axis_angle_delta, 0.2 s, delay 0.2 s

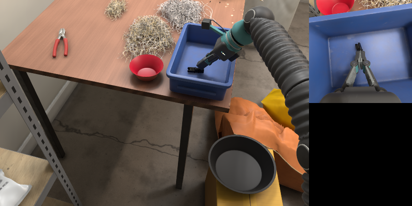R 462 -622 43, 57 -5 -82, -10 -100 0, 0. Camera 411 101 649, 19 -64 -75, -96 -28 -1

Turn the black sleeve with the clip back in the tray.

position: 0.0 0.0 -0.6; rotation: -0.02 0.02 1.00 1.5
